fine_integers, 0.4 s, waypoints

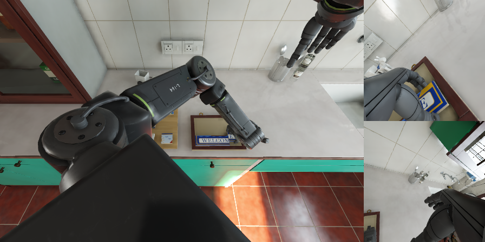R 530 92 467, 0 0 -100, 100 0 0, 81, tips 13 -10 103, 18 89 104, 3 90 105, -11 90 102, -24 88 86. L 532 126 27, 1 1 -100, -69 -72 -2, 52, tips 13 -6 105, 20 -71 105, 5 -71 105, -8 -35 51, -18 -34 46. Base. Head 46 55. Camera 105 52 659, 40 41 -82, 72 -70 0
52961,9207,46711,-22221,-22197,34,8060,1253,-1035,10329,1775,8898,10428,330,8962,10528,-1055,8989,10218,-2367,8784,8576,53237,12601,2665,-29039,11617,-116,5204,1275,-650,10453,1970,-7091,10518,524,-7135,10543,-841,-3479,5081,-1825,-3391,4614,0,0,0,8019,9601

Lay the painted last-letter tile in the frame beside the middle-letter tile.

52964,9180,46716,-22224,-22207,42,8060,1252,-1034,10329,1776,8898,10428,330,8961,10528,-1056,8989,10218,-2367,8784,8577,53090,12545,2648,-29054,11768,-72,5439,1275,-553,10454,1982,-7269,10519,529,-7299,10547,-852,-3396,5149,-1799,-3391,4612,61,-63,7,8013,9598
